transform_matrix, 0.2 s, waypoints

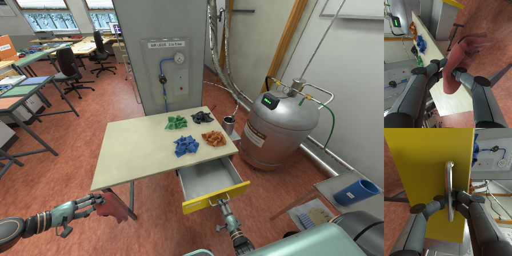R 354 -245 708, 98 3 -17, 17 1 99, 0, tips 0 -3 143, 12 2 145, -12 2 145. L 429 303 901, 40 -69 -60, -30 52 -80, 2, tips 0 12 146, 12 -7 149, -12 -7 148. Base. Head -15 42. Camera 134 -19 1508, 72 -19 -67, -26 -97 0
right matrix: -0.030 0.172 0.985 0.354 1.000 0.010 0.029 -0.245 -0.005 0.985 -0.172 0.708; gripper: 0.000; thumb: 0.000 -0.003 0.143; index: 0.012 0.002 0.145; middle: -0.012 0.002 0.145
left matrix: -0.867 -0.301 0.397 0.429 -0.498 0.524 -0.691 0.303 0.000 -0.797 -0.604 0.901; gripper: 0.002; thumb: 0.000 0.012 0.146; index: 0.012 -0.007 0.149; middle: -0.012 -0.007 0.148
base: 0.000 0.000 0.000
head: -0.261 0.734

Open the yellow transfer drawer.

right matrix: -0.030 0.171 0.985 0.343 1.000 0.009 0.029 -0.247 -0.004 0.985 -0.171 0.709; thumb: 0.000 0.016 0.132; index: 0.012 -0.013 0.137; middle: -0.012 -0.012 0.137
left matrix: -0.867 -0.301 0.398 0.429 -0.499 0.524 -0.690 0.303 0.000 -0.797 -0.604 0.901; gripper: 0.000; thumb: 0.000 -0.014 0.131; index: 0.012 0.017 0.136; middle: -0.012 0.014 0.136
